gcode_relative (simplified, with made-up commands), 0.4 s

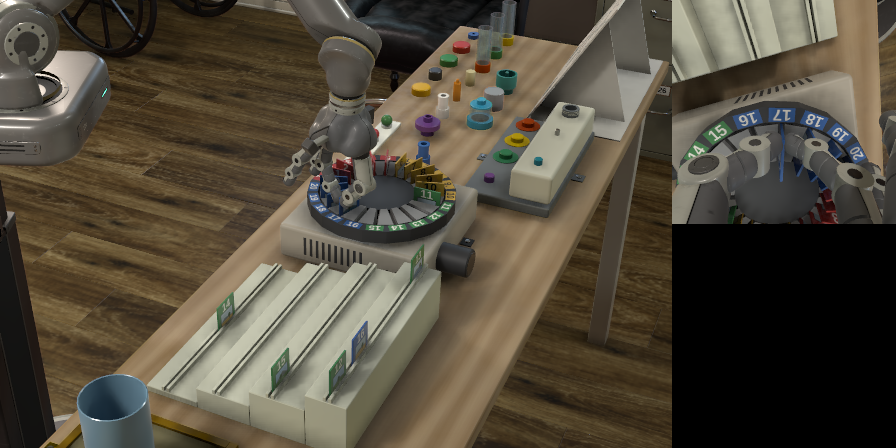R 574 66 141, -5 6 -100, -77 64 8, 0, tips 0 -13 175, 30 100 175, 0 8 178, -30 94 176. Base. Camera 678 -1537 1104, -6 84 -54, 100 7 0

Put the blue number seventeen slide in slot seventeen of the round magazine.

G91 G1 X0.2 Y0.0 Z-7.9
